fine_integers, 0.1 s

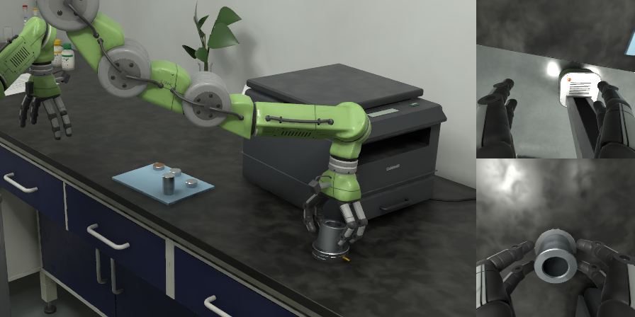R 456 -576 868, -12 3 -99, 16 99 1, 62, tips 18 -39 140, 18 39 140, -18 39 140, -18 -40 140. L 360 278 940, 0 0 -100, 0 -100 0, 126, tips 18 74 147, 18 -74 147, -18 -74 147, -18 74 147. Base. Camera -860 -1364 1630, 73 58 -36, 63 -78 2
45646,-57610,86825,-2404,-30145,-295,6152,1829,-3862,13985,1842,3890,14019,-1842,3940,14010,-1842,-3959,14033,35974,27775,94026,-31408,-2,23,12610,1842,7401,14657,1842,-7409,14653,-1842,-7409,14653,-1842,7409,14653,0,0,0

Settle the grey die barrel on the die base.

45991,-57704,86857,-2411,-30164,-277,6179,1895,-3886,14069,1842,3890,14043,-1842,3992,14047,-1842,-3892,14045,35998,27769,94017,-31424,-2,38,12610,1842,7402,14656,1842,-7410,14652,-1842,-7410,14652,-1842,7410,14652,13,-1,-1
